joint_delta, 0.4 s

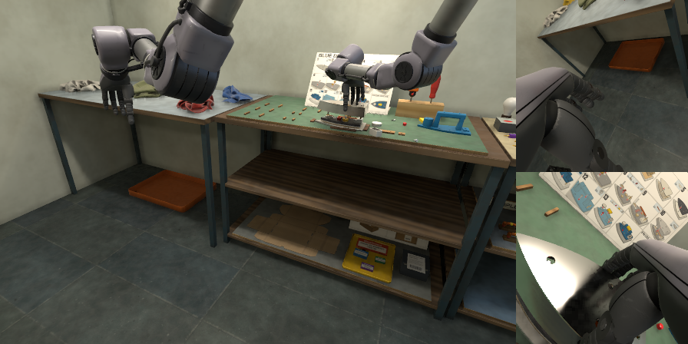R joints 20 6 70 -29 -69 56, 564 -413 881, -2 -9 -100, 61 -79 6, 93, tips 15 -7 125, 25 101 125, 5 102 126, -16 103 123, -38 94 107. L joints 21 21 80 23 -65 -4, 592 425 925, 0 0 -100, -100 0 0, 96, tips 15 12 123, 26 -105 124, 5 -106 125, -16 -106 122, -40 -102 103. Torso joints 551. Base. Camera -322 475 1141, 80 -42 -43, -46 -89 1

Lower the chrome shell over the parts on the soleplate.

R501499472493524515485t503555497i501472502m499476500r497486502l500500500 B500500500
